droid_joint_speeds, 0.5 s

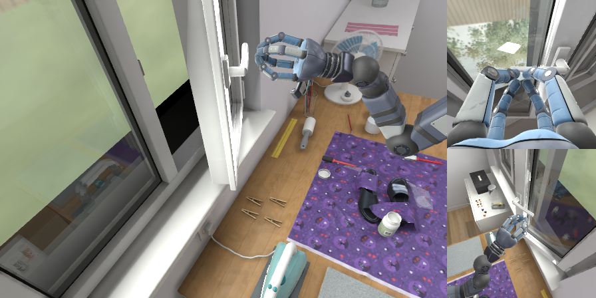R joints 2 21 131 -35 -41 -13, 526 135 697, 88 41 24, -45 57 69, 12, tips 0 -15 145, 13 0 144, 0 13 144, -13 0 144. Torso joints 636. Base. Camera 256 702 1018, 42 -56 -71, -86 -51 -11

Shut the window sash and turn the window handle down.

[-0.10, 0.11, -0.16, 0.15, -0.01, -0.15, 0.89, 0.000, -0.020, 0.014, 0.031, 0.000, 0.022, 0.000, 0.033, 0.022, -0.031, 0.000, 0.022, 0.000, 0.000, 0.000, 0.000]
